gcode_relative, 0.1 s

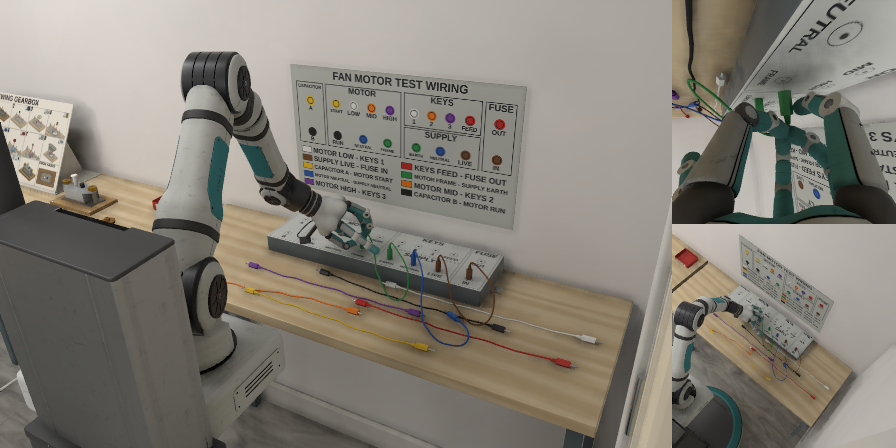R 663 0 96, 49 -64 -59, 67 -15 73, 0, tips 0 -5 132, 29 -9 146, 6 5 133, -5 5 133, -112 -36 129. Base. Camera -489 -626 814, 75 47 -46, 51 -86 -5

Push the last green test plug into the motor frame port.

G91 G1 X0.1 Y1.3 Z-1.4 A0.0 B0.0 C0.0 S5.3
